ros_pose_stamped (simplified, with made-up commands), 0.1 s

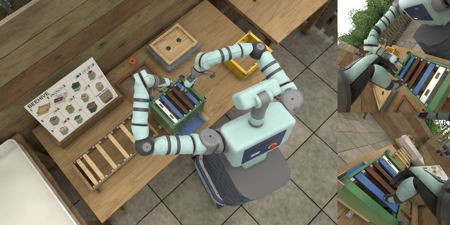R 429 160 242, 0 3 -100, -27 96 3, 31, tips 12 15 105, 18 58 105, 4 59 105. L 425 300 381, 0 0 -100, 0 100 0, 26, tips 12 -20 105, 18 -59 105, 3 -59 105. Base. Camera -130 537 1740, 30 -14 -94, -44 -90 -1
right_pose: {position: {x: 0.4286, y: 0.1597, z: 0.2424}, orientation: {x: -0.134, y: 0.991, z: 0.016, w: 0.003}}
right_gripper: {position: 0.0305}
right_thumb: {thumb_x: 0.0120, thumb_y: 0.0154, thumb_z: 0.1046}
right_index: {index_x: 0.0177, index_y: 0.0581, index_z: 0.1049}
right_middle: {middle_x: 0.0039, middle_y: 0.0590, middle_z: 0.1054}
left_pose: {position: {x: 0.4249, y: 0.2996, z: 0.3811}, orientation: {x: -0.002, y: 1.000, z: -0.002, w: 0.002}}
left_gripper: {position: 0.0259}
left_thumb: {thumb_x: 0.0124, thumb_y: -0.0203, thumb_z: 0.1046}
left_index: {index_x: 0.0178, index_y: -0.0589, index_z: 0.1054}
left_middle: {middle_x: 0.0035, middle_y: -0.0586, middle_z: 0.1054}
base: {forward: 0.0000, left: 0.0000, turn_left: 0.000}

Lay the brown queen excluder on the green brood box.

right_pose: {position: {x: 0.4285, y: 0.1603, z: 0.2624}, orientation: {x: -0.134, y: 0.991, z: 0.016, w: 0.002}}
right_gripper: {position: 0.0259}
right_thumb: {thumb_x: 0.0128, thumb_y: 0.0197, thumb_z: 0.1047}
right_index: {index_x: 0.0177, index_y: 0.0587, index_z: 0.1048}
right_middle: {middle_x: 0.0039, middle_y: 0.0590, middle_z: 0.1058}
left_pose: {position: {x: 0.4249, y: 0.2997, z: 0.3811}, orientation: {x: -0.002, y: 1.000, z: -0.002, w: 0.002}}
left_gripper: {position: 0.0255}
left_thumb: {thumb_x: 0.0125, thumb_y: -0.0207, thumb_z: 0.1046}
left_middle: {middle_x: 0.0035, middle_y: -0.0593, middle_z: 0.1054}
base: {forward: -0.0001, left: 0.0002, turn_left: 0.000}
